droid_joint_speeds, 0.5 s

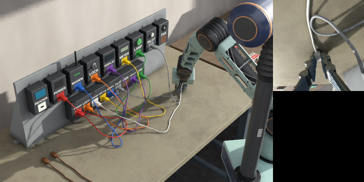R joints -52 45 -28 106 -38 8 82, 607 211 25, 57 -10 -82, 18 98 1, 15. Torso joints 368. Base. Camera -1042 616 1209, 81 -9 -58, -12 -99 0

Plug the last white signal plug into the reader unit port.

[-0.08, -0.23, -0.01, 0.13, -0.01, 0.10, -0.05, 1.00, 0.000, 0.000, 0.000, 0.000]
